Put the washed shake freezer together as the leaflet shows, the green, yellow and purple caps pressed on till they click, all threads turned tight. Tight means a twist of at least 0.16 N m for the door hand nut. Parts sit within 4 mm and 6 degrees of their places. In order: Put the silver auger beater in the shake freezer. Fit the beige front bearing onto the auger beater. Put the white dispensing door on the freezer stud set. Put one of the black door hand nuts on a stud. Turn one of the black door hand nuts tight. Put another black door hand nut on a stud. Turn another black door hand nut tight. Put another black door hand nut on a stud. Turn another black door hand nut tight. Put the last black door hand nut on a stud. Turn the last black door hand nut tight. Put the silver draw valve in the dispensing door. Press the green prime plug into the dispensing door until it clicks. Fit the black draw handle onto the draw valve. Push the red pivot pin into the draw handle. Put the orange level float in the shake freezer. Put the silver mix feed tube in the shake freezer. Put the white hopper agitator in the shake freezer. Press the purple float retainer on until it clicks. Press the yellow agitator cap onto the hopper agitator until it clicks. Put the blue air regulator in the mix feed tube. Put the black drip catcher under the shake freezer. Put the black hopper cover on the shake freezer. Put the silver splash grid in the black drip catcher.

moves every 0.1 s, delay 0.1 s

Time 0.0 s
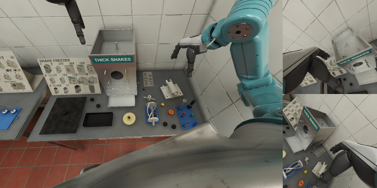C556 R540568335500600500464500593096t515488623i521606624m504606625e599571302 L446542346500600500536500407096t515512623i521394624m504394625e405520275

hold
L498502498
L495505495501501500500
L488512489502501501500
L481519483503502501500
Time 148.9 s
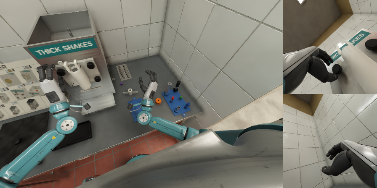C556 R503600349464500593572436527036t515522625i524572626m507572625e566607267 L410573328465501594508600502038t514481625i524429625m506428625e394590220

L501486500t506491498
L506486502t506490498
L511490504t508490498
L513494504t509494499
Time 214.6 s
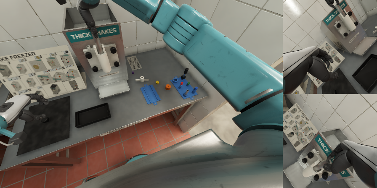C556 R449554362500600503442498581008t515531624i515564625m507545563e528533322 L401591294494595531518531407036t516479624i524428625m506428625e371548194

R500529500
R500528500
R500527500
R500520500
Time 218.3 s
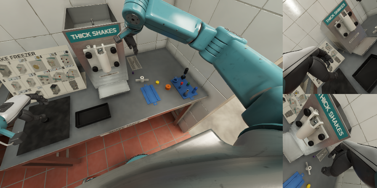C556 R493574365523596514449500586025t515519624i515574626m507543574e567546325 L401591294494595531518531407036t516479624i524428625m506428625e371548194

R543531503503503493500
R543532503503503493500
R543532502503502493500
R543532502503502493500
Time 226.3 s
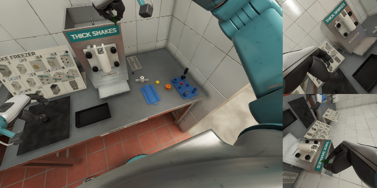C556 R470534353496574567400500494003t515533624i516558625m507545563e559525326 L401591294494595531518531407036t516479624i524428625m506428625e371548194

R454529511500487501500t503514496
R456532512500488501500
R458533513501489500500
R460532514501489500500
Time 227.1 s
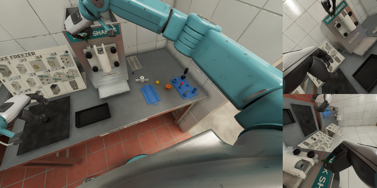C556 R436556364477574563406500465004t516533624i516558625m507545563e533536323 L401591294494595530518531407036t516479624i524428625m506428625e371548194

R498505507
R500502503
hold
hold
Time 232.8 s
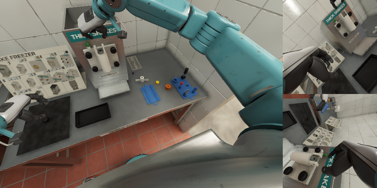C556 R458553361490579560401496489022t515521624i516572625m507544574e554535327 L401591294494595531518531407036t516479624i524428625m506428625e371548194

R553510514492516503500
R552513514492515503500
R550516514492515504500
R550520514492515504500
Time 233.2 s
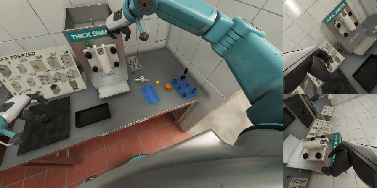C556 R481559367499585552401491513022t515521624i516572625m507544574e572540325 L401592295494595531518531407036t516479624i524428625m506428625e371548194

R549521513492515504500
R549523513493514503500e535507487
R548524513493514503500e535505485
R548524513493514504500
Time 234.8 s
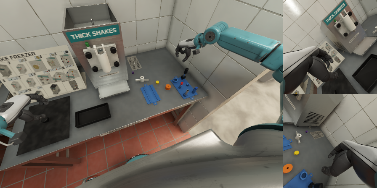C556 R566601389503600506450496586022t515521624i516572625m507544574e611546302 L401591294494595531518531407036t516479624i524428625m506428625e371548194

R544526511494513503500
R535527510495510503500
R523526507497507502500
R511520503
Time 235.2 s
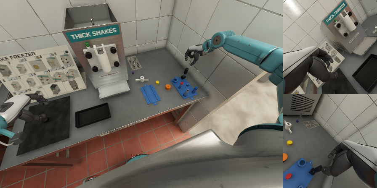C556 R579611392500600500461500592022t515521624i516572625m507544574e609550303 L401591294494595531518531407036t516479624i524428625m506428625e371548194

R504511501
R500505500500500499500
hold
hold
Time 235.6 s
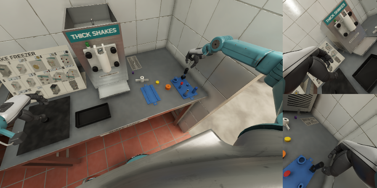C556 R580615392500600500462500592022t515521624i516572625m507544574e609551303 L401591294494595531518531407036t516479624i524428625m506428625e371548194

hold
hold
R500506500t500501500i500499500
R500512500t500506499i500494499m500500499
R500519500500501500500t500502500i500499500m499500500
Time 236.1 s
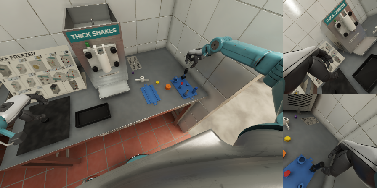C556 R580617392500600500462500592020t515522624i516571625m507544574e608552303 L401591294494595531518531407036t516479624i524428625m506428625e371548194

R500522500t500507499i500494499m500500498
R500520500t500498501i500502501m500500501
R500514500
R500508500
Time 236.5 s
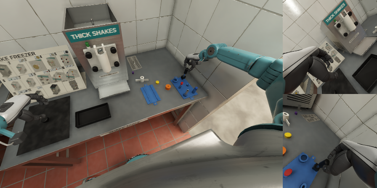C556 R580625392500600500463500593018t515524624i516570625m506543574e606555304 L401591294494595531518531407036t516479624i524428625m506428625e371548194

hold
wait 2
Rt500506500i499494500
hold
Rt500506500i500494500
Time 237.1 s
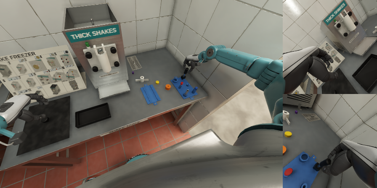C556 R580626392500600500463500593016t515525625i515569626m506543574e606556304 L401591294494595531518531407036t516479624i524428625m506428625e371548194

Rt500505500i501493500
Rt500505500i501493500
Rt500500499i500495500
Rt500506498i500493498m500500499
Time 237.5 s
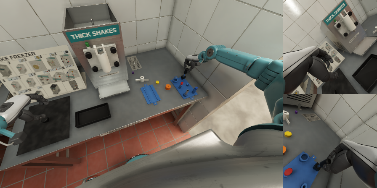C556 R580626392500600500463500593009t515529625i515563627m506543575e606556304 L401591294494595531518531407036t516479624i524428625m506428625e371548194

Rt501512496i502488495m500500497
Rt502518495i503485494
Rm500500497
Rm500500497
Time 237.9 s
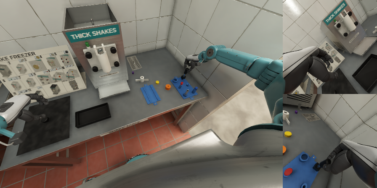C556 R580626392500600500463500593008t515530624i516561625m506544572e606556304 L401591294494595531518531407036t516479624i524428625m506428625e371548194

R500498500i502485495m500500497
R500495500m500500497
R499491500
R497487500m500500497
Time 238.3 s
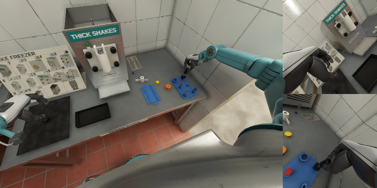C556 R580624392500600500463500593007t515530624i516561625m507544569e606555304 L401591294494595531518531407036t516479624i524428625m506428625e371548194

R495481499
R491475498
R485471496m500500497
R477468495
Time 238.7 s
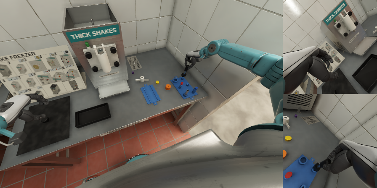C556 R577615392500600500463500593007t515530624i516561625m507544566e609551303 L401591294494595531518531407036t516479624i524428625m506428625e371548194

R471466494e502486502
R465465493m500501498
R462465491
R460465491
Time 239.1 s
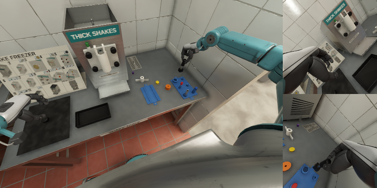C556 R561599388500600500463500593008t515530624i516561625m507545563e609546304 L401592295494595531518531407036t516479624i524428625m506428625e371548194

R459465491
R457465491
R458465491
R458464491500501500500
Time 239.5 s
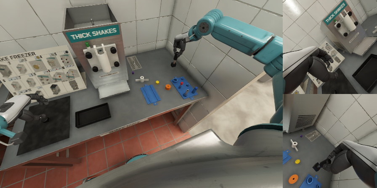C556 R546586385500600500463500593008t515530624i516561625m507545562e603544310 L401592295494595530518531407036t516479624i524428625m506428625e371548194

R458465491
R457466490e476489518
R457466490
R456467490
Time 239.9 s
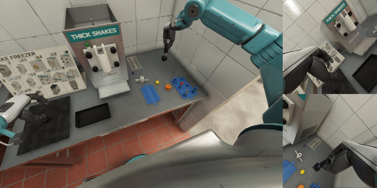C556 R526569380500600500464500593008t515530624i516561625m507545562e593540317 L401591294494595530518531407036t516479624i524428625m506428625e371548194

R455469490
R454470490
R454472490
R453473490
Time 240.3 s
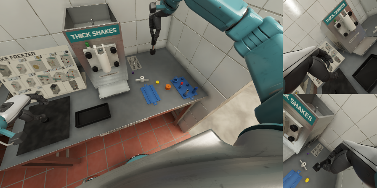C556 R509558376500600500464500593008t515530624i516561625m507545562e577535324 L401591294494595531518531407036t516479624i524428625m506428625e371548194

R452475490e458481509
R451476489e456479506
R451476489501501500500
R451476489
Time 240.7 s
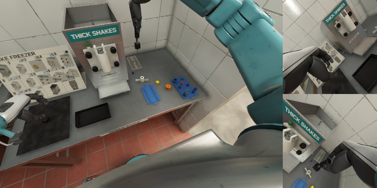C556 R488547371501600500464500593008t515530624i516561625m507545562e558527326 L401591294494595530518531407036t516479624i524428625m506428625e371548194

R451477489
R452479489
R454481490
R459484491
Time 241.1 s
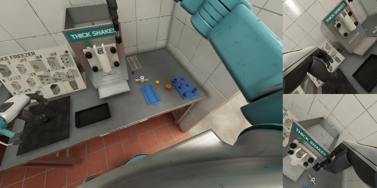C556 R465537366501600500465500594008t515530624i516561625m507545562e537519323 L401591294494595530518531407036t516479624i524428625m506428625e371548194

R464488492
R470493493
R477498495
R485502497e487495493
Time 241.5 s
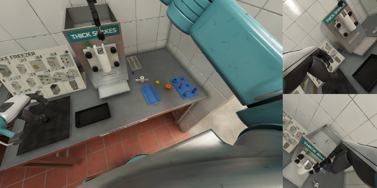C556 R453533363501600500465500593008t515530624i516561625m507545562e523514317 L401591294494595531518531407036t516479624i524428625m506428625e371548194

R491504498e495495497
R495504499e499497499
R498503500e500499500
R499502500500501501500e501499501
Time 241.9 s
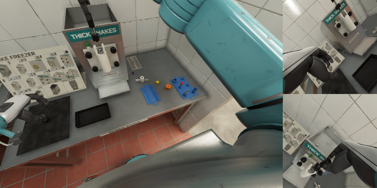C556 R449535362501600501464500593008t515530624i516561625m507545562e522513315 L401591294494595531518531407036t516479624i524428625m506428625e371547194

hold
R500500500500500500500
hold
R500500500
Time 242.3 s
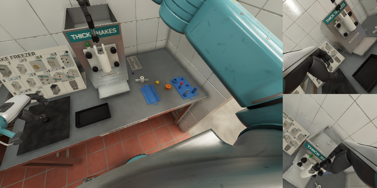C556 R449535363500600501465499594008t515530624i516561625m507545562e522513316 L401592295494595531518531407036t516479624i524428625m506428625e371548194

hold
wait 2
R500502500500498500500
R501504500500497500500
R501505500500496500500
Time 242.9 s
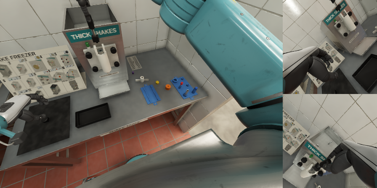C556 R449536363500600501463499593008t515530624i516561625m507545562e523514316 L401592295494595531518531407036t516479624i524428625m506428625e371548194

R500506500500496500500
R500506500500495499500
R500507500500495499500
R500507500499495500500
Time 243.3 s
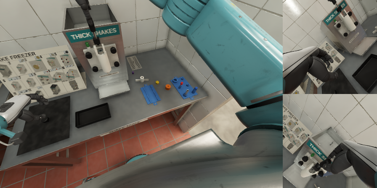C556 R449540363501600501456500590008t515530624i516561625m507545562e525516318 L401592295494595531518531407036t516479624i524428625m506428625e371548194

R500507500499495500500
R501506500500497500500
R500507500
R500506500
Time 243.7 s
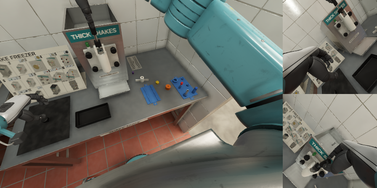C556 R449542363501600501452500588008t515530624i516561625m507545562e526518319 L401591295494595531518531407036t516479624i524428625m506428625e371548194

R500505500
hold
hold
hold
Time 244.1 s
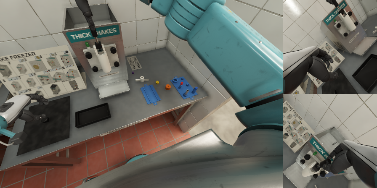C556 R449543363501600501453500588008t515530624i516561625m507545562e527519319 L401592295494595531518531407036t516479624i524428625m506428625e371548194

R500502500
R500505500
R500507500
R500508500
R500507500
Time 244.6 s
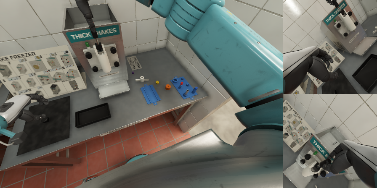C556 R449546363501600501453500588008t515530624i516561625m507545562e527521320 L401592295494595531518531407036t516479624i524428625m506428625e371548194

R500506500
hold
R500501500
hold
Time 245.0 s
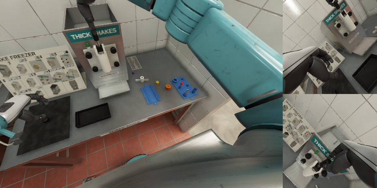C556 R449548363501600501453500588008t515530624i516561625m507545562e527522320 L401592295494595531518531407036t516479624i524428625m506428625e371548194

hold
Rt501508498i501493498
Rt499500500i500499500
Rt500499500i500501500
Rt500498500i500501500
Rt500498500i500502500
Rt500498500i500503500
Rt500492500i500509500m500499504
Rt500490500i500512500m500499506
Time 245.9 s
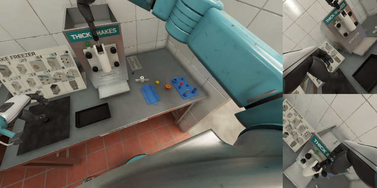C556 R449548363501600501453500588015t515526625i516567626m507545563e527522320 L401592295494595531518531407036t516479624i524428625m506428625e371548194

Rm500500507
Rm500500506
Rm500500506
hold
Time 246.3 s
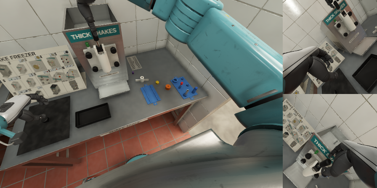C556 R449548363501600501453500588028t515518624i516576626m507544571e527522320 L401592295494595531518531407036t516479624i524428625m506428625e371548194

hold
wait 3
R500497500
R500492500
R504485500
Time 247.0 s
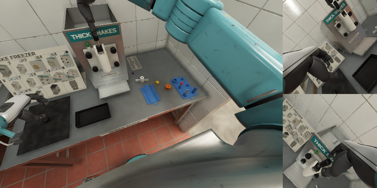C556 R449547363501600500453500588028t515517624i516576626m507544574e527521320 L401592295494595531518531407036t516479624i524428625m506428625e371548194

R510478500
R522484501500502500500
R537501502500504500500e536504513
R547517503500505500500e550511515
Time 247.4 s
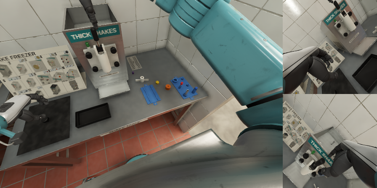C556 R456540363501600501454499589028t515517624i516576626m507544574e535519323 L401592295494595531518531407036t516479624i524428625m506428625e371548194

R550523503499505500500e552515512
R549523502499504500500e550518508
R548525502499504499500
R548524503499505500500
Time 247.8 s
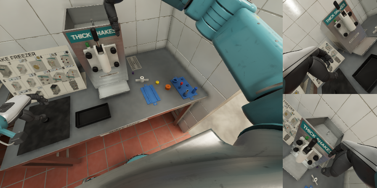C556 R477550364500600501460499592028t515517624i516576626m507544574e557527327 L401592295494595531518531407036t516479624i524428625m506428625e371548194

R549524503499505500500
R548524502499504500500
R547526502500504499500
R546528503500504499500e541512488
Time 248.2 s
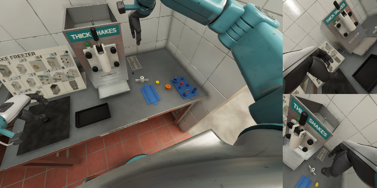C556 R497560365500600501466500594028t515517624i516576626m507544574e576534324 L401591295494595531518531407036t516479624i524428625m506428625e371548194

R545529503499504500500e541511485
R544530502499505500500e538512483
R543532502500504500500e536512481
R542534502500504500500e534510479
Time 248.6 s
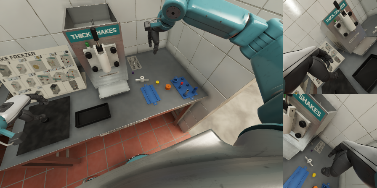C556 R519574366500600501473500596028t515517624i516576626m507544574e593539317 L401591294494595531518531407036t516479624i524428625m506428625e371548194

R541535502499504500500
R540535502500504500500
R540536502500504500500
R540536502500504500500
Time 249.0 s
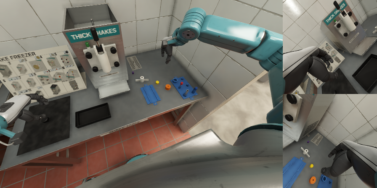C556 R534588367500600500478500598028t515517624i516576626m507544574e606543308 L401592295494595531518531407036t516479624i524428625m506428625e371548194

R540536502500504500500
R540535502500503500500
R540535502500503500500
R540536502500504500500
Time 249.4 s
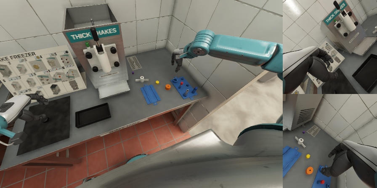C556 R551603368500600500483500599028t515517624i516576626m507544574e614544299 L401592295494595531518531407036t516479624i524428625m506428625e371548194

R538537502500504500500
R534536502500503500500
R527534501500503500500
R517528501
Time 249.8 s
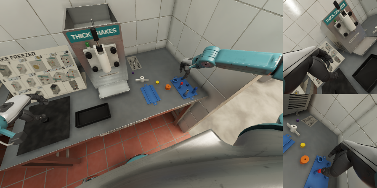C556 R567619369500600500488500599028t515517624i516576626m507544574e617545295 L401592295494595531518531407036t516479624i524428625m506428625e371548194

R508520500
R502512500
hold
hold
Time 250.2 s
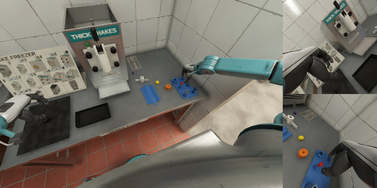C556 R570626369500600500489500599028t515517624i516576626m507544574e616547295 L401592295494595531518531407036t516479624i524428625m506428625e371548194

hold
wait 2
R500505501t500506500i499494500
R499512501
R499519500i500494500
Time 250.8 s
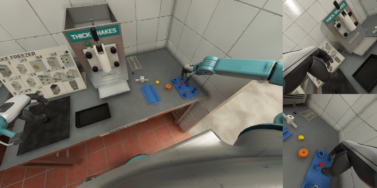C556 R570628370500600500489500599024t515520625i515574626m507544574e616548296 L401592295494595531518531407036t516479624i524428625m506428625e371548194

R500522500i500496499
R500519500t500507498i501492498m500500499e494506506
R500514500t500501500i500499500m499500501
R500507501
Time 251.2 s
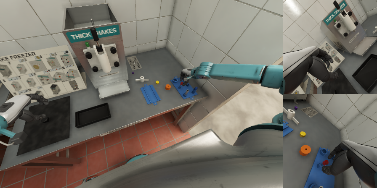C556 R570636370500600500489500599015t515526624i515566625m507544573e613551298 L401591295494595531518531407036t516479624i524428625m506428625e371548194

Rt500498501
hold
hold
Rt500503500i500497500
Rt500506500i500494500
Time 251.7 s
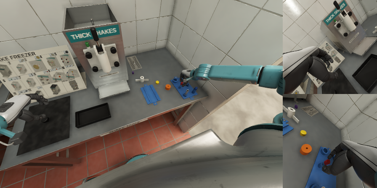C556 R570637370500600500489500599017t515525625i515569626m506544575e613551298 L401591295494595531518531407036t516479624i524428625m506428625e371548194

Rt500506500
Rt500505500i500494500
Rt500505500i500494500
Rt500505500i500494500
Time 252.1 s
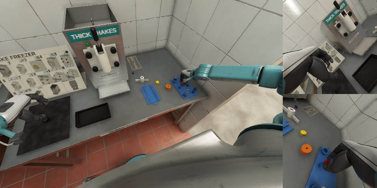C556 R570637370500600500489500599007t515531625i516561626m506544575e613551298 L401591295494595531518531407036t516479624i524428625m506428625e371548194

Rt500505500i501494500
Rt500504499i501495499m500500499
Rt501509497i502490496m500500497
Rt501515494i502484493
